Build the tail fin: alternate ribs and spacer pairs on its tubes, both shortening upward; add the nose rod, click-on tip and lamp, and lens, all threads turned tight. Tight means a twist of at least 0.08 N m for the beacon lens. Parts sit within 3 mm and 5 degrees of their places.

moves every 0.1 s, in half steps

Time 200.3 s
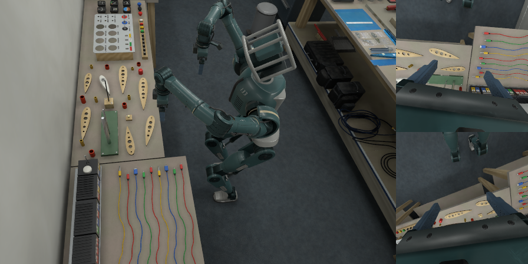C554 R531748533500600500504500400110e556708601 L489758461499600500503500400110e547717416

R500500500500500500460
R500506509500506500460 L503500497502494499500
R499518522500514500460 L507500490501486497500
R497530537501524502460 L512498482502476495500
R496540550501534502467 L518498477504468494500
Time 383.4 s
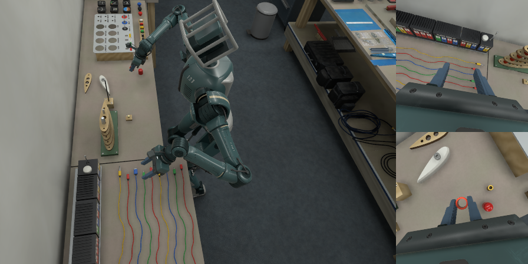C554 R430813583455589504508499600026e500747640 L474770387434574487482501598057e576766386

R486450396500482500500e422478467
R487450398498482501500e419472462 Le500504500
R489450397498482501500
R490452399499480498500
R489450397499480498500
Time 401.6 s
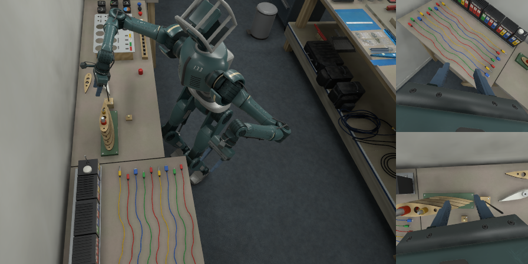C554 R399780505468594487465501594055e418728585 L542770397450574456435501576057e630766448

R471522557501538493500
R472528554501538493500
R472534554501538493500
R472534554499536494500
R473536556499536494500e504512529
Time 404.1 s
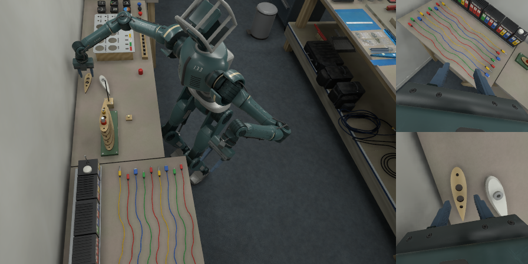C554 R362827576500600502598500519055e423747610 L542770397450574456435501576057e630766448

R482524532495524498500
R489512520497516499500
R495506509
hold
hold
hold
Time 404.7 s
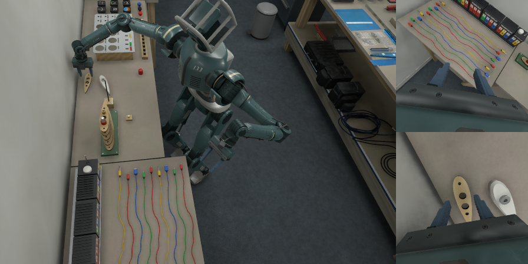C554 R360830579501600500599499510055e423749610 L542770397450574456435501576057e630766448

R503516501
R503532501
R503534501
R502528499
R502520499
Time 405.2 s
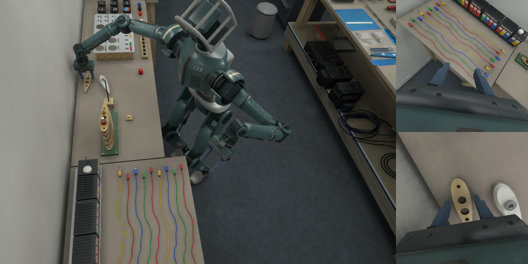C554 R361836579501600500599499510055e422751608 L542770397450574456435501576057e630766448

R500516500
hold
hold
hold
R500500500500500500473
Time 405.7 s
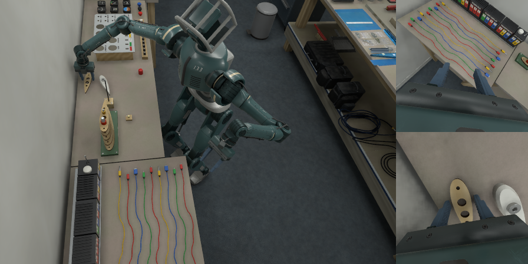C554 R361838579501600500599499510055e422752607 L542770397450574456435501576057e630766448

hold
hold
hold
hold
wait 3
R502478499500498500500
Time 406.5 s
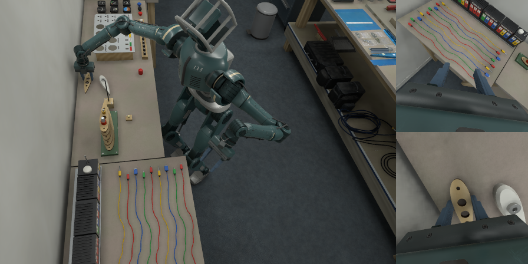C554 R361838579501600500599499510042e422752607 L542770397450574456435501576057e630766448

R505452496500494500500
R513438490500482500500
R522434481500468500500
R527432477500462500500
R527432477500462500500
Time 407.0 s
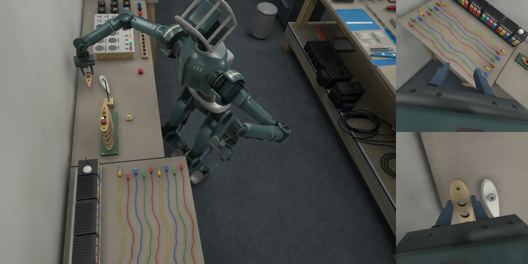C554 R366821575500600500594500533042e425747614 L542770397450574456435501576057e630766448

R527432477500462500500
R527432477500462500500
R527432477499460498500
R529434476501460497500
R529434476502462499500e504484505
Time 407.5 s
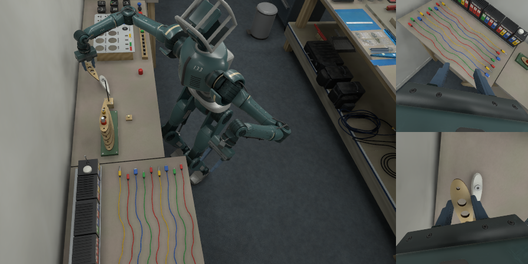C554 R373803569500600501576499565042e428743618 L542770397450574456435501576057e630766448

R527432477500462500500e504482505
R527432477499462498500e503484503
R527434477499462498500e503486501
R526432475500462500500
R527434477500462500500
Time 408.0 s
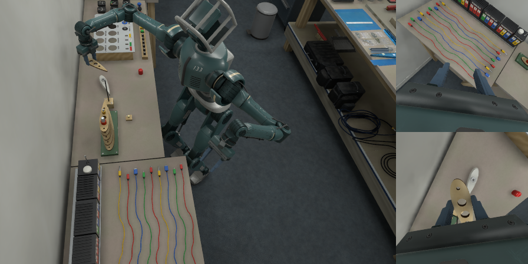C554 R380785563500600500549500587042e428739619 L542770397450574456435501576057e630766448

R529432476500460500500
R527432477500462500500
R526434475500462500500
R526434475499462498500
R526438475499462498500
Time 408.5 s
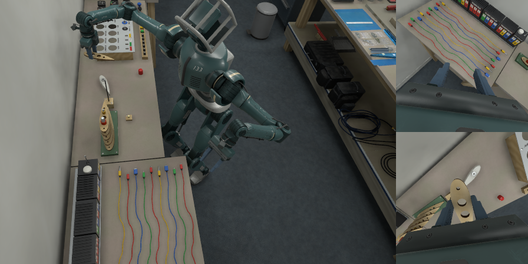C554 R387767557500600500515500599042e427735616 L542770397450574456435501576057e630766448

R526444471500462500500
R525458463500462500500
R523470454502462499500
R522484446502462499500
R520498438500462500500e488480464
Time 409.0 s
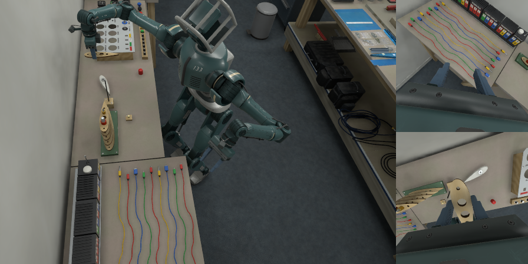C554 R394758545500600501479499598042e424730608 L542770397450574456435501576057e630766448

R520508432498462501500
R521514429499462498500
R520516427499462498500
R518516428498462501500
R520516427498462501500
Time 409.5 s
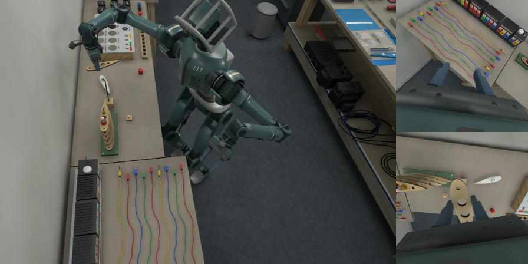C554 R399762526500600500446500584042e420727596 L542770397450574456435501576057e630766448

R519516426500462500500
R518516428500462500500
R518516428498462501500
R520518427498462501500
R520516427500462500500e500494436
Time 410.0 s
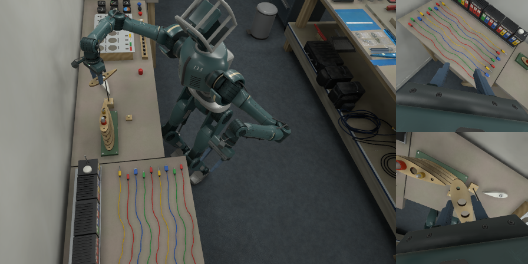C554 R404767506500600500420500560042e418727580 L542770397450574456435501576057e630766448

R520516427500462500500
R520516427500462500500
R518516428500462500500
R518516428498462501500
R520516427498462501500
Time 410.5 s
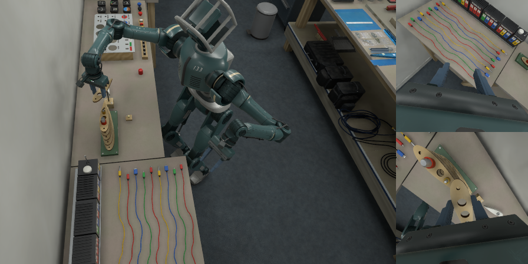C554 R409771487500600500404500528042e420727561 L542770397450574456435501576057e630766448

R520516427500462500500
R520516427500460500500
R519516426498460501500
R518516428498462501500
R518516433500464500500
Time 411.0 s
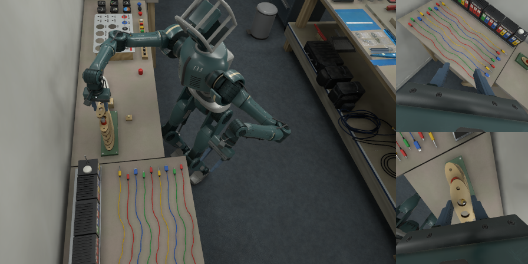C554 R414775468500600501400500493042e426729542 L542770397450574456435501576057e630766448

R515512445500472500500
R511508460498480501500
R504504480498488501500
hold
R500500500
hold
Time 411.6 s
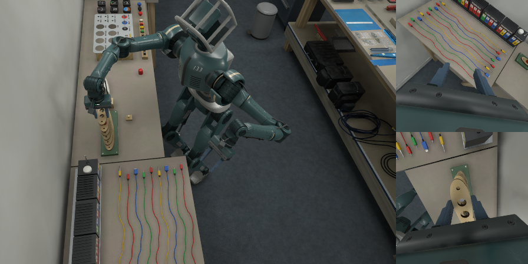C554 R416777460500600500402500479042e431731533 L542770397450574456435501576057e630766448

R500500500
R500510500
R500520500
R500526500
R500526500
R500522500
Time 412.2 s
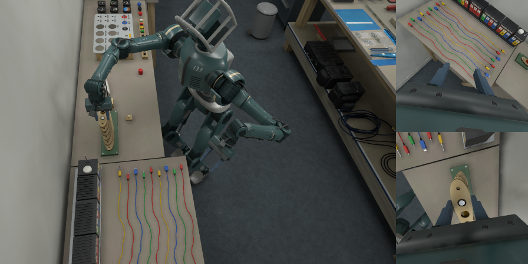C554 R416782460500600500402500480042e431733533 L542770397450574456435501576057e630766448

R500520500
hold
R500504500
hold
hold
R500500500500500500513
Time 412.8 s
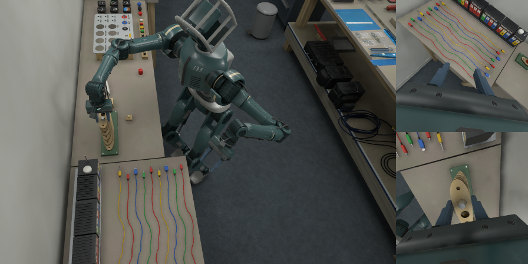C554 R416784460500600500402500480042e430735533 L542770397450574456435501576057e630766448

hold
hold
hold
R499486503500502500468
R499462507
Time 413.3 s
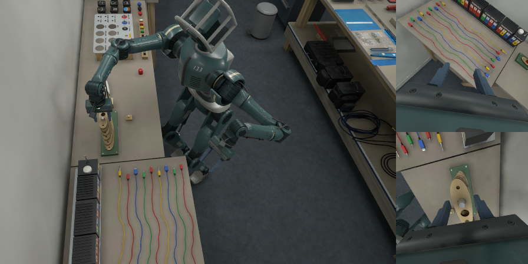C554 R416782461500600500402500480055e430734533 L542770397450574456435501576057e630766448

R496444526496506500500
R491438554490514498500
R486444581486520498500
R483456595484524498500
R484478601485524500500e463492628
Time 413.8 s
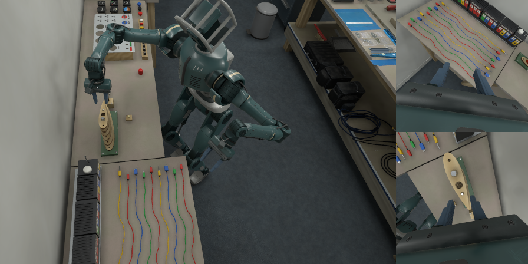C554 R413768479499599489400499496033e421728554 L542770397450574456435501576057e630766448

R483502604487524499500e473506630
R481522605487522499500e482520626
R480530603487520499500e493528626
R480532603487520501500e505528623
R482532602487520501500
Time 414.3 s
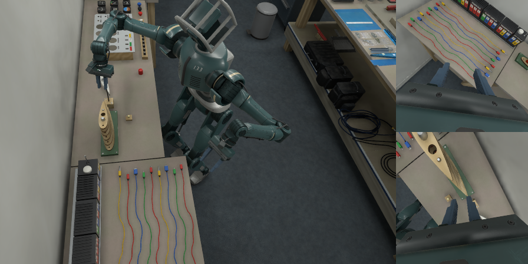C554 R408775507495597477401498516023e418733589 L542770397450574456435501576057e630766448

R481530600487520501500
R481530600487520501500
R483526589490518502500
R487520569492514501500
R491512543496510500500
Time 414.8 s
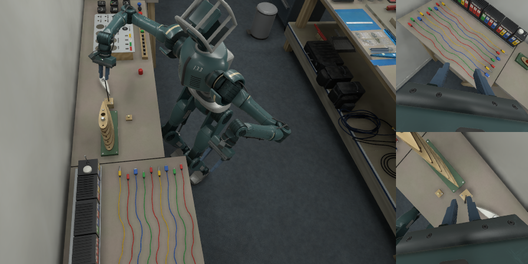C554 R404781529489594468405499532023e427741617 L542770397450574456435501576057e630766448

R496506520
hold
hold
hold
R500514500
R501528497
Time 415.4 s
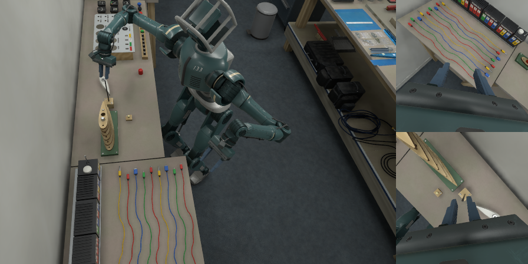C554 R404783530489594468405500532023e428742619 L542770397450574456435501576057e630766448

R501530497
R500522500
R500518500
R500514500
R500508500
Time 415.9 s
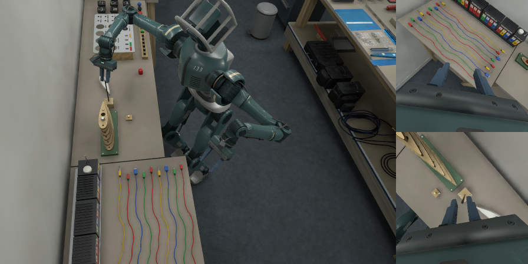C554 R404789530489594468405500532023e428743619 L542770397450574456435501576057e630766448

hold
hold
R500500500500500500478
hold
hold
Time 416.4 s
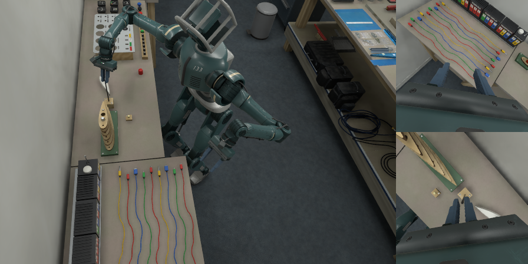C554 R404789530489594468405500532009e428743619 L542770397450574456435501576057e630766448

hold
hold
hold
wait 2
R497484497
R495466494
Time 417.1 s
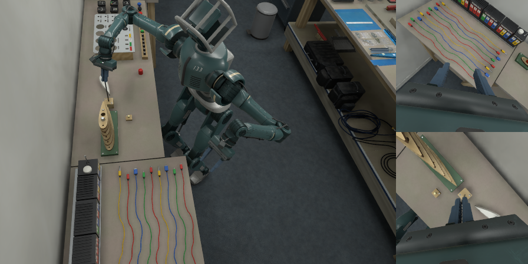C554 R404787530489594468405500532005e428743619 L542770397450574456435501576057e630766448

R497452493
R499446492
R504442485e491476480
R513436470
R526432451
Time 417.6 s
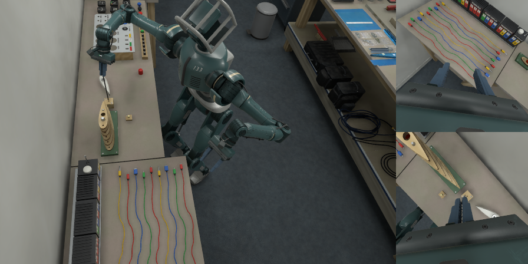C554 R405772525489594468405500532005e426738614 L542770397450574456435501576057e630766448

R534432434
R537432426
R538432424
R539432426
R539430426
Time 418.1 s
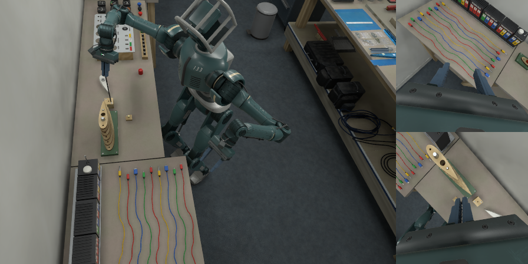C554 R415753505489594469405500532005e420728595 L542770397450574456435501576057e630766448

R537432426
R537432426
R537432426
R536432425e521446420
R532436420
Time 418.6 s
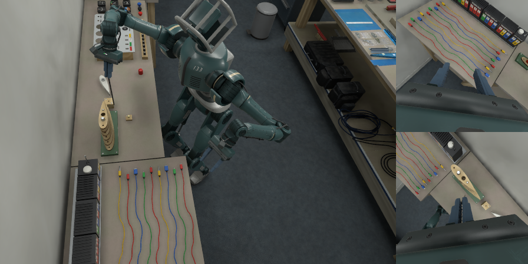C554 R425735485489594469405500532005e422715572 L542770397450574456435501576057e630766448

R523444415
R506462405
R486480401
R467500403
R457514410
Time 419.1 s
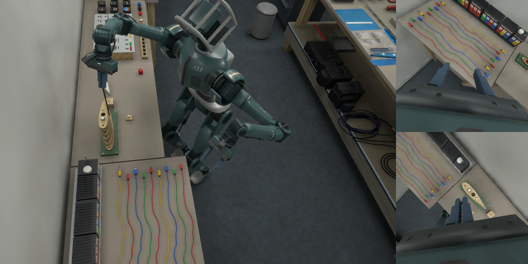C554 R423728460489594469405500532005e432708547 L542770397450574456435501576057e630766448

R460520430
R467518451
R480510476
hold
hold
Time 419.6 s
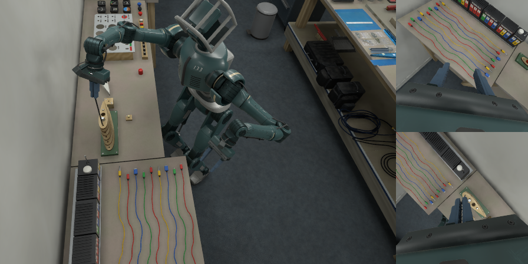C554 R418731451489594468405500532005e438711535 L542770397450574456435501576057e630766448

hold
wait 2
R500502500
R500506500
R500512500
R500512500
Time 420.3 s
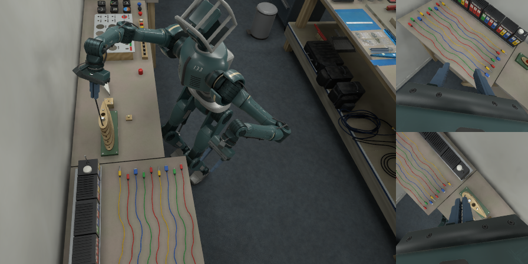C554 R417733451489594468405500532005e438711535 L542770397450574456435501576057e630766448

R500512500
R500512500
R500510500
R500506500
hold
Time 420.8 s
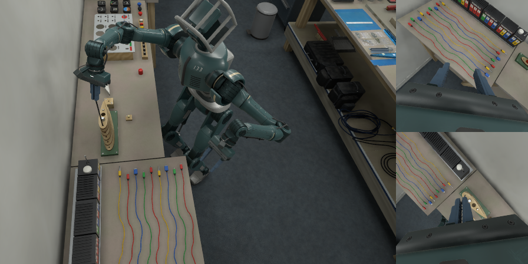C554 R418735451489594468405500532005e436712536 L542770397450574456435501576057e630766448

hold
R500520500
R500540500
R500556500
R500558500
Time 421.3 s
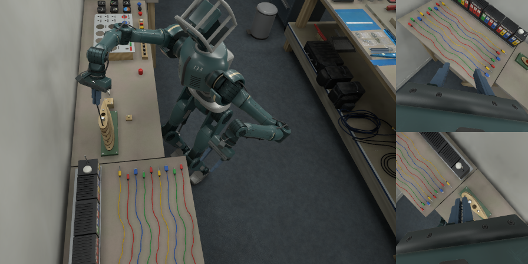C554 R417744451489594468405500532005e433716538 L542770397450574456435501576057e630766448

R500562500
R500562500
R500562500
R500562500
R500562500
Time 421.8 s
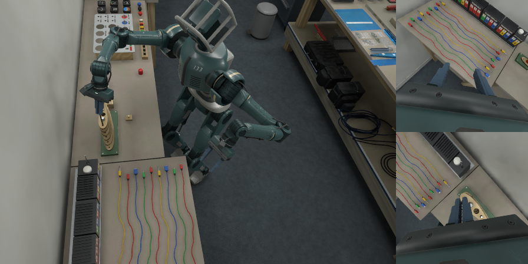C554 R418761451489594468405500532005e428724541 L542770397450574456435501576057e630766448

R500560500
R500562500
R500560500
R500558500
R500556500
